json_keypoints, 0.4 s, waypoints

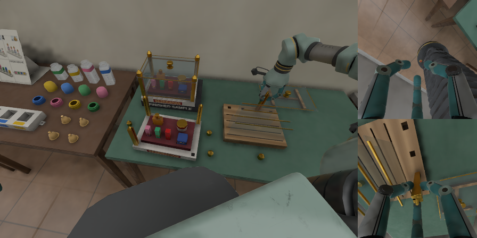R 452 -586 127, 0 1 -100, 28 -96 0, 16, tips 0 -17 146, 13 7 146, -14 8 146. L 299 344 273, 0 0 -100, 67 -74 0, 34, tips 0 25 146, 21 -13 147, -22 -13 147. Base. Camera 93 -26 634, 58 -21 -79, -34 -94 0
{"right": {"points": [451.4, -586.4, 247.0, 446.5, -568.4, 127.1, 456.7, -603.1, 127.0], "thumb": [0.0, -17.2, 145.6], "index": [12.8, 7.3, 146.0], "middle": [-14.3, 7.9, 145.9]}, "left": {"points": [298.6, 344.0, 392.5, 317.0, 323.7, 272.6, 280.6, 363.9, 272.5], "thumb": [0.0, 25.2, 146.3], "index": [21.5, -12.6, 146.8], "middle": [-21.8, -12.9, 146.7]}, "base": [0.0, 0.0, 0.000]}

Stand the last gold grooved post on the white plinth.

{"right": {"points": [451.5, -586.3, 277.9, 448.7, -575.4, 157.9, 454.7, -595.9, 157.8], "thumb": [0.0, -10.2, 142.7], "index": [3.8, 2.3, 141.0], "middle": [-4.4, 2.9, 141.0]}, "left": {"points": [298.5, 344.2, 392.5, 316.9, 323.9, 272.6, 280.4, 364.0, 272.4], "thumb": [0.0, 25.3, 146.2], "index": [21.4, -12.6, 146.9], "middle": [-21.7, -12.9, 146.7]}, "base": [0.1, 0.1, -0.001]}
